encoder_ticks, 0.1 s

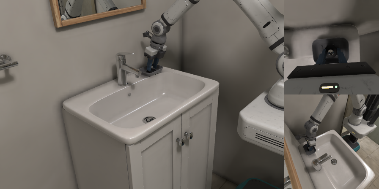R joints -6 38 94 -4 30 10, 701 59 170, 31 0 -95, 0 -100 0, 35. Torso joints 445. Camera -189 1015 660, 64 -63 -44, -72 -69 -5
1979,2484,3120,1999,2385,2157,35,445

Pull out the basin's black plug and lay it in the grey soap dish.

1979,2456,3131,2009,2405,2149,70,445
